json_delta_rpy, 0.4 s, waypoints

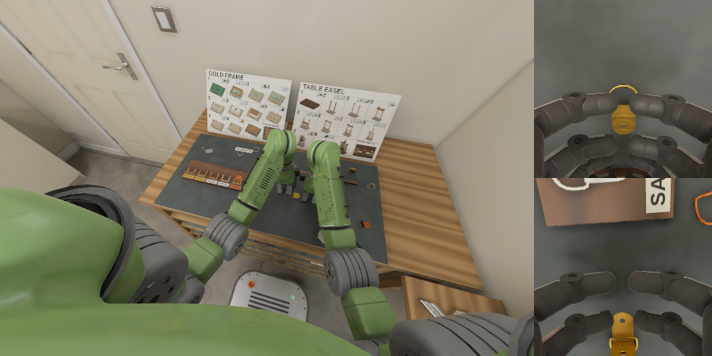R 481 -63 860, 0 -3 -100, -100 4 0, 8, tips 18 -12 130, 18 12 130, -18 16 133, -18 -16 133. L 485 23 874, 0 -20 -98, 100 -4 0, 7, tips 18 12 131, 18 -12 131, -18 -12 131, -18 12 131. Base. Camera 102 18 1506, 54 14 -83, 25 -97 0

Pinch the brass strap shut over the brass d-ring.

{"right": {"position": {"x": -2.8, "y": -59.6, "z": 12.4}, "rotation": {"roll": 1.9, "pitch": 0.0, "yaw": -0.1}, "thumb": {"thumb_x": 0.0, "thumb_y": 0.1, "thumb_z": 0.0}, "index": {"index_x": 0.0, "index_y": 0.1, "index_z": 0.1}, "middle": {"middle_x": 0.0, "middle_y": -3.2, "middle_z": -1.8}, "ring": {"ring_x": 0.0, "ring_y": 3.3, "ring_z": -2.2}}, "left": {"position": {"x": -0.3, "y": -3.3, "z": 1.3}, "rotation": {"roll": 1.5, "pitch": 0.1, "yaw": 0.0}, "thumb": {"thumb_x": 0.0, "thumb_y": -0.3, "thumb_z": 0.0}, "index": {"index_x": 0.0, "index_y": 0.0, "index_z": -0.1}, "middle": {"middle_x": 0.0, "middle_y": -0.2, "middle_z": -0.1}, "ring": {"ring_x": 0.0, "ring_y": -0.3, "ring_z": 0.0}}, "base": {"forward": 0.1, "left": -0.1, "turn_left": 0.0}}
